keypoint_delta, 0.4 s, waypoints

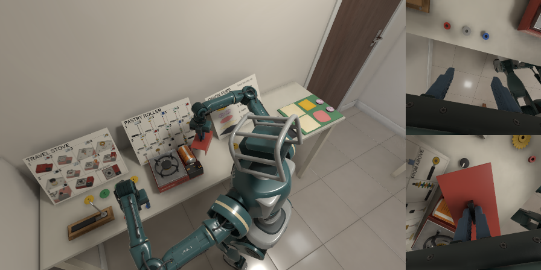R -50 917 765, 1 100 0, 95 -1 -30, 9. L -331 939 363, -1 100 0, 88 1 47, 69. Base. Camera 1101, -4 76 65, 100 5 0

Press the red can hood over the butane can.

R424510473508499484490499512 L500500500
